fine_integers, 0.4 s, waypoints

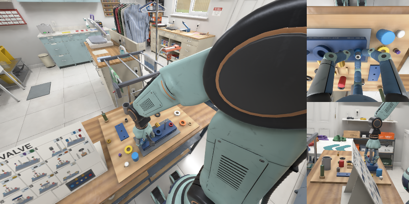R 295 64 85, 0 0 -100, 50 86 0, 23, tips 0 -19 146, 17 10 146, -17 10 146. Base. Camera 43 165 634, 60 -39 -69, -55 -84 0
29546,6375,8484,8199,30301,-49,2283,0,-1899,14617,1699,1012,14604,-1696,960,14608,0,0,0

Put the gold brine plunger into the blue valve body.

29539,6406,11742,8199,30300,-48,2339,0,-1871,14618,1647,996,14606,-1714,962,14612,-6,18,0
